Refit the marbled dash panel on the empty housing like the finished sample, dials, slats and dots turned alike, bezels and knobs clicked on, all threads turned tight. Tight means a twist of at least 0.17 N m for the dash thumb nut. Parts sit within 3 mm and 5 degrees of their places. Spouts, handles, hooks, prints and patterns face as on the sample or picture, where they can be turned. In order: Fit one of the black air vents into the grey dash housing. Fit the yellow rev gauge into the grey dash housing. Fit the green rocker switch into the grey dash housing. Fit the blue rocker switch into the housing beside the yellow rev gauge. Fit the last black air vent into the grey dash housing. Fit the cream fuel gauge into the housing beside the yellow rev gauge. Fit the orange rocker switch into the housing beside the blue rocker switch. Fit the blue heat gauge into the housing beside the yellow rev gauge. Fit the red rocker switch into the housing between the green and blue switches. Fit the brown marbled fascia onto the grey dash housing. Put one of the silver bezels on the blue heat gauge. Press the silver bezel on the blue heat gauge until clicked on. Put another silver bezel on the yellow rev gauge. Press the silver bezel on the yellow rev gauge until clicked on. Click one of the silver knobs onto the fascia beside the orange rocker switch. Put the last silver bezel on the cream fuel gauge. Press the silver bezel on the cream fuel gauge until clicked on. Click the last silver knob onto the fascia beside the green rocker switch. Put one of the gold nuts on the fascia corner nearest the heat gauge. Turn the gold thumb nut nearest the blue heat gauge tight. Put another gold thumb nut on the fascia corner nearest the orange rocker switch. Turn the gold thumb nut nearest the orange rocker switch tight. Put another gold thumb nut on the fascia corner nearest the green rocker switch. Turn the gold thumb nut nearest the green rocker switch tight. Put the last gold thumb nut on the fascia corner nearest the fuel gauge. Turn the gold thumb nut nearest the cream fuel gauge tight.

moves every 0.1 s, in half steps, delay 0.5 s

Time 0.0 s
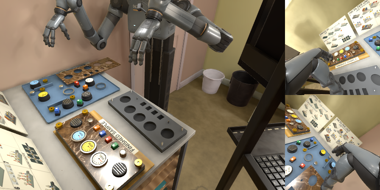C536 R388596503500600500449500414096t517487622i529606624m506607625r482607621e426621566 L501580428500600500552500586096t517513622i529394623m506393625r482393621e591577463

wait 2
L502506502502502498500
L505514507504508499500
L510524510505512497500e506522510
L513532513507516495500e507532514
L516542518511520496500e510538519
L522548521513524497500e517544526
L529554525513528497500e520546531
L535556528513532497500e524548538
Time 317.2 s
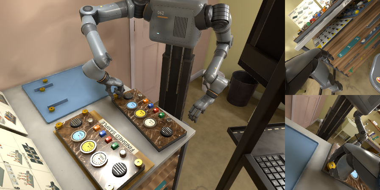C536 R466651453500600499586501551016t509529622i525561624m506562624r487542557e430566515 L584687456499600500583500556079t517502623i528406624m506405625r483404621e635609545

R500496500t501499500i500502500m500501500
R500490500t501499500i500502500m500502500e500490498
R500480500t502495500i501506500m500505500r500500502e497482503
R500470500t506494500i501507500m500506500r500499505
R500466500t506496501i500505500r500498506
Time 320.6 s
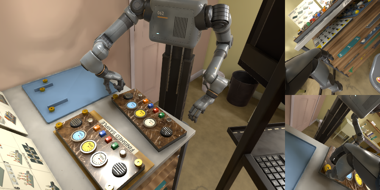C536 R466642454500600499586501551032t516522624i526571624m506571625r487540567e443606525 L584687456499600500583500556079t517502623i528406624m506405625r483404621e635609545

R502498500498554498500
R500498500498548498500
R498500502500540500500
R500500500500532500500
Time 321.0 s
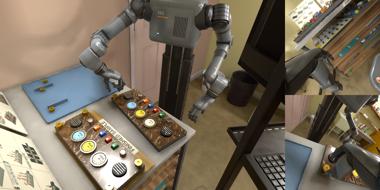C536 R466640454499600500595501532033t516522624i526572624m506571625r487540567e438600529 L584687456499600500583500556079t517502623i528406624m506405625r483404621e635609545

R500500500500522500500
R500500500500514500500
R500500500498508500500
hold
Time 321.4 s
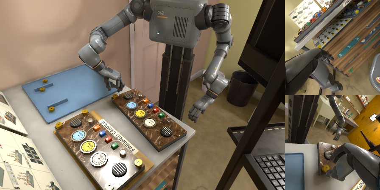C536 R466640454500600500600500493033t516522624i526572624m506571625r487540567e435600539 L584687456499600500583500556079t517502623i528406624m506405625r483404621e635609545

R500500500500500500500
hold
B500500498
B500500489
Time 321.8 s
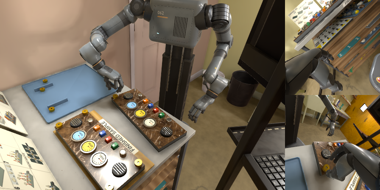C536 R466640454499600500597501475033t516522624i526572624m506571625r487540567e435600544 L584687456499600500583500556079t517502623i528406624m506405625r483404621e635609545

B500500471
B500500454
R497500503 L498498502 B500500446
B500500452
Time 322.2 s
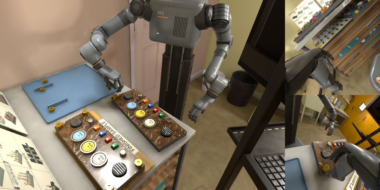C536 R466640454499600500596500473033t516522624i526572624m506571625r487540567e435600544 L584687456499600500583500556079t517502623i528406624m506405625r483404621e635609545

B500500467
hold
R503500497 L502502498
R503500497
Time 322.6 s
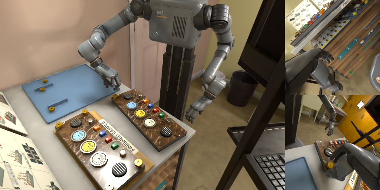C536 R460640460499600500594501467033t516522624i526572624m506571625r487540567e436600553 L578687454499600501587500550079t517502623i528406624m506405625r483404621e635609539

hold
hold
hold
hold
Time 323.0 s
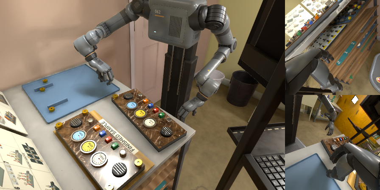C536 R452640472500600500590500457033t516522624i526572624m506571625r487540567e438600566 L568687453500600500592500540079t517502623i528406624m506405625r483404621e634609531

R498500500500502500500m500501500
R483500504500510500500t501494500i501506500m500506500
R463500510500520500500m500506500
R440500520500532500500m500505500
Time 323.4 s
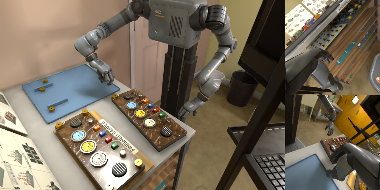C536 R452640470500600500591500458033t516522624i526572624m506571625r487540567e438600565 L569687453500600501591500541079t517502623i528406624m506405625r483404621e634609531

R421502525500544500500
R403502530500554500500
R391502531500560500500
R384502534500562500500
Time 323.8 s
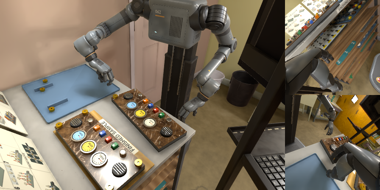C536 R451640471499600500589500455035t517521624i526573624m506573625r487540567e438600566 L569687452500600501591500541079t517502623i528406624m506405625r483404621e634609531

R384502534500562500500
R386502532500564502500
R386502532500564502500
R386500532500562502500
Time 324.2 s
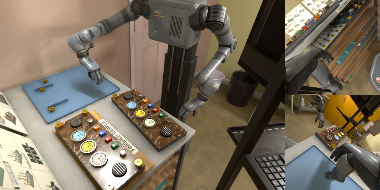C536 R435640475500600500571500430045t517517624i526578624m506578625r487540567e439598575 L569687453500600501591500541079t517502623i528406624m506405625r483404621e634609531

R384502532500562500500
R384502532500564500500
R386502534500564502500
R386502534500564502500
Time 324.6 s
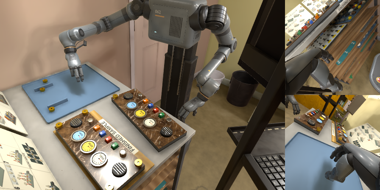C536 R410641483500600500531500405045t517517624i526578624m506578625r487540567e440595583 L569687453500600501591500541079t517502623i528406624m506405625r483404621e634609531

R389504531500562502500
R400512525502556500500
R416522520502548500500
R442534514502534502500
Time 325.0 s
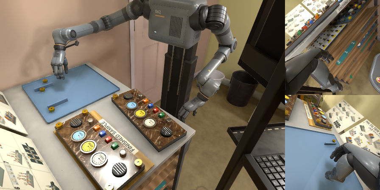C536 R385641490501600500484500401045t517516624i526578624m506578625r487540567e440594585 L569687453500600500591500541079t517502623i528406624m506405625r483404621e634609531

R468542507500520502500
R487538503
R498530500
R500516498502500502500
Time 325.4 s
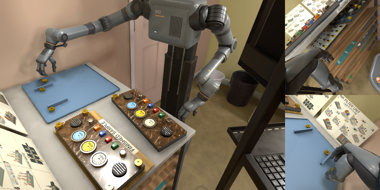C536 R361642497501600500443500418045t517516624i526578624m506578625r487540567e438595579 L569687453500600500591500541079t517502623i528406624m506405625r483404621e634609531

R500508498
hold
hold
hold
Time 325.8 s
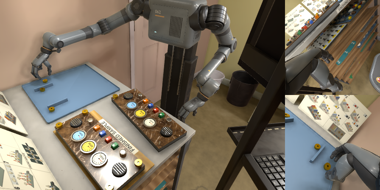C536 R352650499501600500429500429045t517516624i526578624m506578625r487540567e438597574 L569687453500600500591500541079t517502623i528406624m506405625r483404621e634609531

hold
hold
R500500498
hold
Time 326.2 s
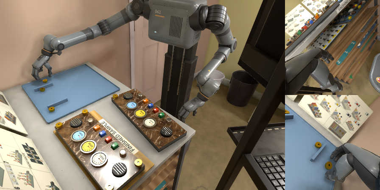C536 R352652499500600500429500429045t517516624i526578624m506578625r487540567e438598573 L569687453500600500591500541079t517502623i528406624m506405625r483404621e634609531

R500500498
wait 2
R499504496498500502500t500504500i500498500m500497500
R498512491495500503500t500507500i500496500m500495500
R499526494i500496500m500495500
R500534498t500505500i500496500m500495500
R500526500t500504500i500496500m500495500
Rt500504500i500496500m500495500
Ri500496501m500495500
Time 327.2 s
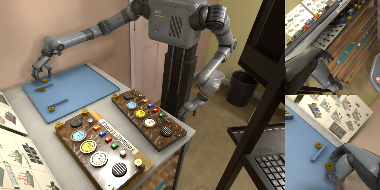C536 R352653498499600499429499429042t517518624i526577624m506576625r487540567e438599572 L569687453500600500591500541079t517502623i528406624m506405625r483404621e634609531

Rt499505500i500496501m500495500
Rt500505500i500495500m500495500
Rt500506500i499493500m500495500
Rt500503499i499493499m500500499
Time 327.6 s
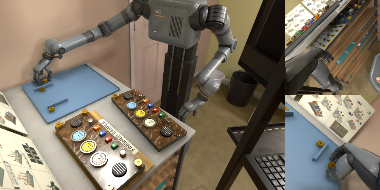C536 R352657498498600498429497429030t517524624i526571624m506570625r487540567e439601571 L569687453499600500591500541079t517502623i528406624m506405625r483404621e634609531

Ri499494500
Rt500504499i500498500m500498500
Rt500512498i500497499m500494499r500500499
Rt501520495i500494497m500491497r500500497
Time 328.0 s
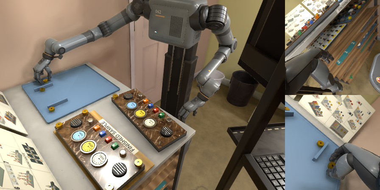C536 R352657498498600498429498429024t517525624i525566625m506565625r487540567e439601571 L569687453499600500591500541079t517502623i528406624m506405625r483404621e634609531

Rt502525493i499491497m500490496
Rr500500497
Rr500500497
R498502500r500500497
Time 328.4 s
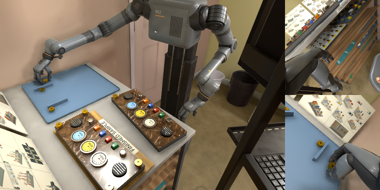C536 R352657498498600498429498429022t517524624i525561625m506564625r487540567e439601571 L569687453499600500591500541079t517502623i528406624m506405625r483404621e634609531

R498496498r500500497
R497480497
R500462500r500501497
R512444501500492502500
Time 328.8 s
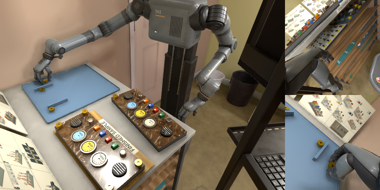C536 R352657498499600498429498429019t517526624i525560624m506563625r487540563e439601571 L569687453499600500591500541079t517502623i528406624m506405625r483404621e634609531

R527436498500482500500
R543448493500466500500t501522493m500489495r500501498
R560470489500452500500
R569488487500448500500
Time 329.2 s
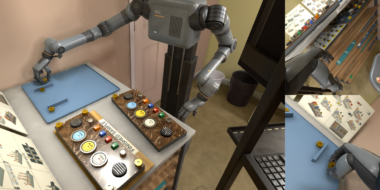C536 R352655497499600498429498429018t517527624i525561625m506563625r487540560e439600571 L569687452500600501591500541079t517502623i528406624m506405625r483404621e634609531

R569494487500448500500
R571498487500446498500
R572500487500444498500
R575500486498442500500
